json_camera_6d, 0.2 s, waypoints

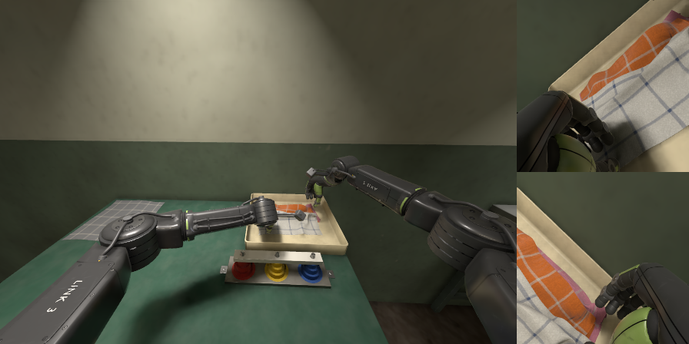R 223 116 709, -7 90 43, -19 -44 88, 40, tips 15 19 125, 21 74 126, 4 74 125, -12 75 122, -28 77 109. L 40 211 659, 1 82 57, -6 57 -82, 13, tips 15 -33 125, 21 -61 126, 4 -61 125, -13 -61 122, -28 -64 109. Base. Camera 1306, 0 -90 -44
{"right": {"position": [0.223, 0.116, 0.709], "rotation": [-0.980, 0.023, -0.200, -0.190, -0.435, 0.880], "gripper": 0.040, "thumb": [0.015, 0.019, 0.125], "index": [0.021, 0.074, 0.126], "middle": [0.004, 0.074, 0.125], "ring": [-0.012, 0.075, 0.122], "little": [-0.028, 0.077, 0.109]}, "left": {"position": [0.040, 0.211, 0.659], "rotation": [0.998, 0.027, -0.060, -0.065, 0.566, -0.822], "gripper": 0.013, "thumb": [0.015, -0.033, 0.125], "index": [0.021, -0.061, 0.126], "middle": [0.004, -0.061, 0.125], "ring": [-0.013, -0.061, 0.122], "little": [-0.028, -0.064, 0.109]}, "base": [0.000, 0.000, 0.000]}

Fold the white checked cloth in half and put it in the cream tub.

{"right": {"position": [0.223, 0.116, 0.709], "rotation": [-0.979, 0.022, -0.200, -0.190, -0.435, 0.880], "gripper": 0.040, "thumb": [0.015, 0.019, 0.125], "index": [0.022, 0.074, 0.126], "middle": [0.004, 0.075, 0.125], "ring": [-0.013, 0.075, 0.122], "little": [-0.028, 0.077, 0.109]}, "left": {"position": [0.037, 0.213, 0.662], "rotation": [0.998, 0.027, -0.060, -0.065, 0.566, -0.822], "gripper": 0.013, "thumb": [0.015, -0.033, 0.124], "index": [0.021, -0.061, 0.125], "middle": [0.004, -0.061, 0.125], "ring": [-0.013, -0.061, 0.122], "little": [-0.028, -0.063, 0.109]}, "base": [0.000, 0.000, 0.000]}
